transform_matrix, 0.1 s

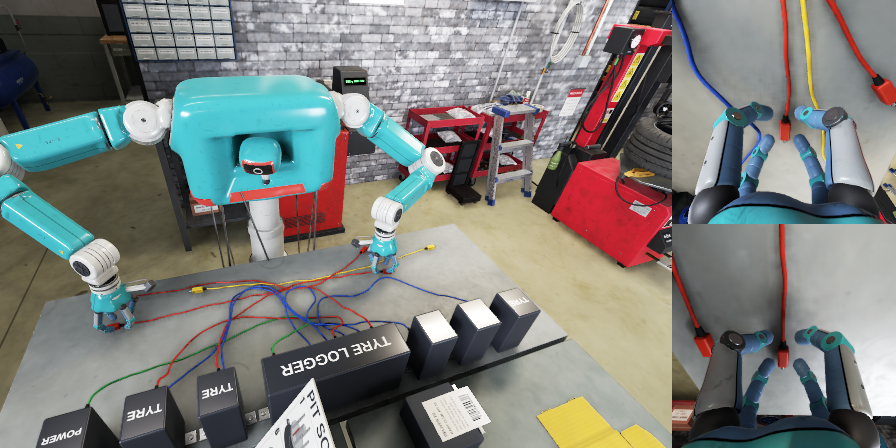R 277 -428 847, 0 -7 -100, 71 -70 5, 36, tips 0 -25 123, 25 0 123, 0 25 123, -24 0 123. L 298 312 854, 2 6 -100, -84 -53 -5, 37, tips 0 25 124, 25 0 123, 0 -25 123, -25 0 123. Base. Camera 960 -128 1591, -74 30 -60, 34 94 6
right matrix: 0.705 0.710 -0.005 0.277 0.708 -0.703 -0.069 -0.428 -0.052 0.045 -0.998 0.847; gripper: 0.036; thumb: 0.000 -0.025 0.123; index: 0.025 0.000 0.123; middle: 0.000 0.025 0.123; ring: -0.024 0.000 0.123
left matrix: 0.537 -0.844 0.020 0.298 -0.843 -0.535 0.063 0.312 -0.043 -0.051 -0.998 0.854; gripper: 0.037; thumb: 0.000 0.025 0.124; index: 0.025 0.000 0.123; middle: 0.000 -0.025 0.123; ring: -0.025 0.000 0.123
base: 0.000 0.000 0.000

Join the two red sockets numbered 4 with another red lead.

right matrix: 0.705 0.709 -0.005 0.278 0.707 -0.703 -0.069 -0.428 -0.053 0.046 -0.998 0.838; thumb: 0.000 -0.026 0.123; ring: -0.025 0.000 0.123
left matrix: 0.514 -0.857 0.021 0.298 -0.856 -0.512 0.063 0.314 -0.043 -0.050 -0.998 0.841
